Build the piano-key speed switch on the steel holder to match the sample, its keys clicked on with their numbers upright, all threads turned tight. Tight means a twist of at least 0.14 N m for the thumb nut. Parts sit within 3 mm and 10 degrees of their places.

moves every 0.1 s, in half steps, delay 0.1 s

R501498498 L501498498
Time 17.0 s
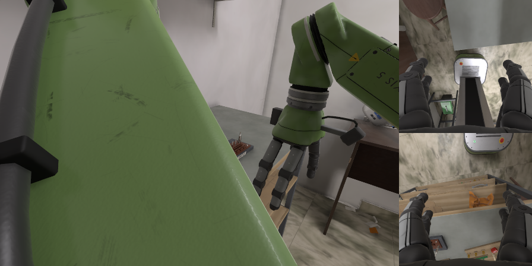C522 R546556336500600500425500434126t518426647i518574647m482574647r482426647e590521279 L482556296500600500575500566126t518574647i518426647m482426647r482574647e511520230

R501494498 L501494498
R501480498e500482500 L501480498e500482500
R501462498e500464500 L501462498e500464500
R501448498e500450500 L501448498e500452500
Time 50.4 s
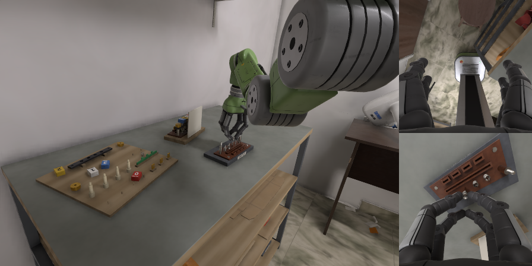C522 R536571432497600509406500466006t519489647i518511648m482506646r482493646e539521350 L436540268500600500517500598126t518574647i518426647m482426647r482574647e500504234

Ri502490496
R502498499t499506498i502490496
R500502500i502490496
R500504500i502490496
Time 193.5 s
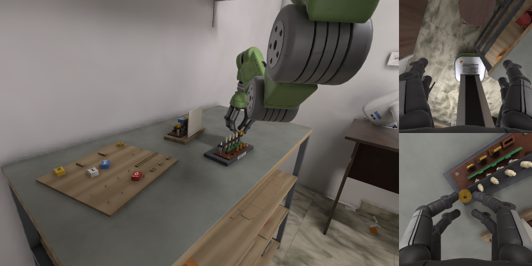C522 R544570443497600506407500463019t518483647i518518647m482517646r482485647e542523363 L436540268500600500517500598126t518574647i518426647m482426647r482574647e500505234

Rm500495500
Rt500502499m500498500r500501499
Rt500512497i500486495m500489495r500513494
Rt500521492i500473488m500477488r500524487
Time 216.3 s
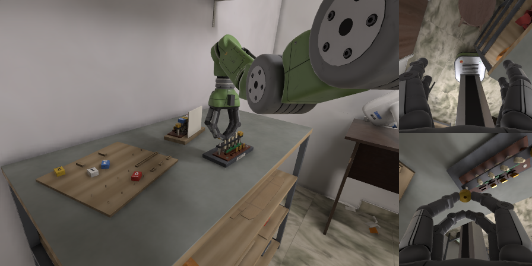C522 R525564407504599489594500535015t518484646i518515646m482506643r482494643e536511339 L436540268500600500517500598126t518574647i518426647m482426647r482574647e500505234

hold
R501498497500500500500
hold
R500506500497500499500
R498512501496502500500
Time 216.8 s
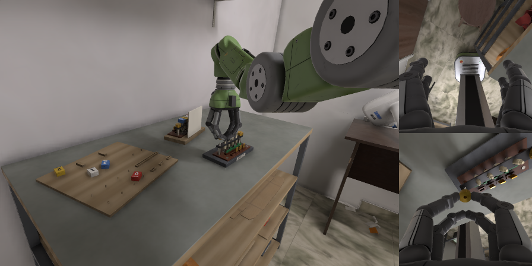C522 R525564407504599489594500535015t518484646i518515646m482506643r482494643e536511339 L436540268500600500517500598126t518574647i518426647m482426647r482574647e500505234

R500512500
R502506499
R503508498
R502508496
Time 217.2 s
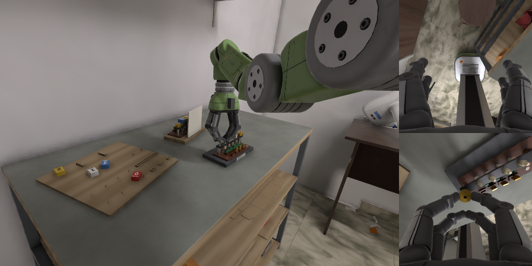C522 R525566408504599487594501534015t518484646i518515646m482506643r482494643e536511340 L436540268500600500517500598126t518574647i518426647m482426647r482574647e500505234

R501504497
hold
hold
hold
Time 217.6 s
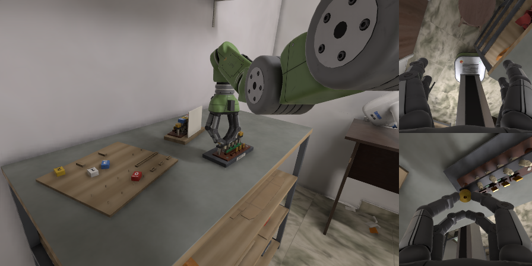C522 R525567408504599487594501534015t518484646i518515646m482506643r482494643e536512340 L436540268500600500517500598126t518574647i518426647m482426647r482574647e500505234

hold
hold
R501500497
hold
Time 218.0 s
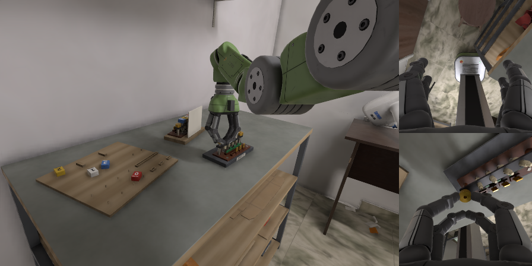C522 R524568408504599487594501534015t518484646i518516646m482506643r482494643e536512340 L436540268500600500517500598126t518574647i518426647m482426647r482574647e500505234

R502500499
hold
hold
R501502497
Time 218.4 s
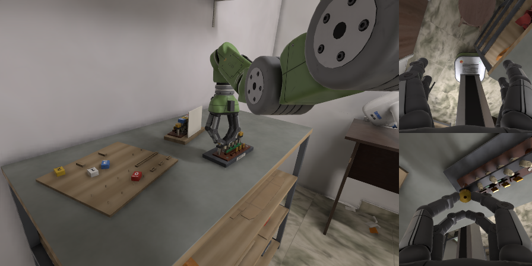C522 R525568408504599487594501534015t518484646i518516646m482506643r482494643e536512340 L436540268500600500517500598126t518574647i518426647m482426647r482574647e500505234

R501504497500508500500e499486498 Le500502500
R495504496500548500500
R489500497500592500500
R486498499500616500500
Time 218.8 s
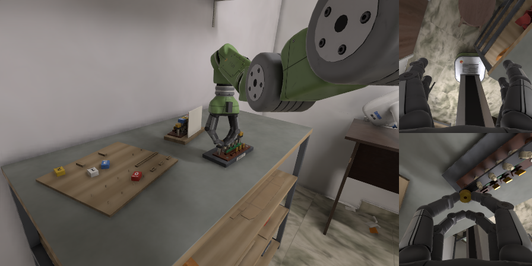C522 R523569408499599486600500492015t518485646i518516646m482506643r482494643e536512340 L436540268500600500517500598126t518574647i518426647m482426647r482574647e500505234

R485498502500620500500
R486500504501620502500
R488498507501622502500
R490498511500622500500
